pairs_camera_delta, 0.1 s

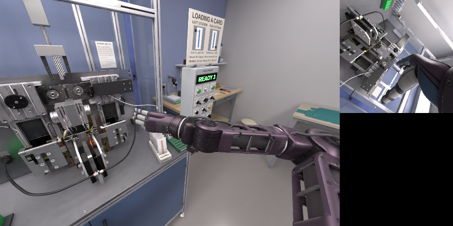R -65 9 412, -35 -41 84, -94 15 -31, 81, tips 13 -10 103, 18 89 104, 3 90 105, -11 90 102, -24 88 86. Base. Head -20 26. Camera 587, 0 -90 -44

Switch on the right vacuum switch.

position x=+0 y=+14 z=+7 thumb thumb_x=+0 thumb_y=+0 thumb_z=+0 index index_x=+0 index_y=+0 index_z=+0 middle middle_x=+0 middle_y=+0 middle_z=+0 ring ring_x=+0 ring_y=+0 ring_z=+0 little little_x=+0 little_y=+0 little_z=+0 | base forward=+0 left=+0 turn_left=+0.0
